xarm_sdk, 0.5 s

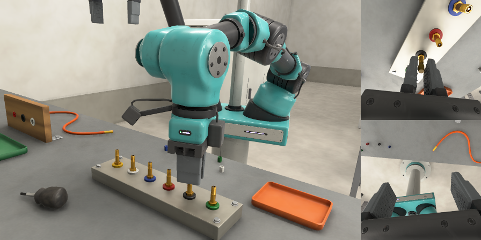R 607 -206 325, 0 0 -100, 0 -100 0, 94. L 842 89 70, -1 -1 -100, -100 -8 1, 14. Camera 1256 224 288, -90 -34 -28, -36 93 3
right.set_servo_cartesian([607.4, -205.6, 325.1, 180.0, 0.0, 0.0])
right.set_gripper_position(850)
left.set_servo_cartesian([841.9, 89.2, 70.3, 179.7, -0.3, -85.6])
left.set_gripper_position(128)

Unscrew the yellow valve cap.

right.set_servo_cartesian([607.4, -205.4, 325.1, 180.0, 0.0, 0.0])
left.set_servo_cartesian([841.9, 88.7, 70.2, 180.0, -0.4, -146.0])
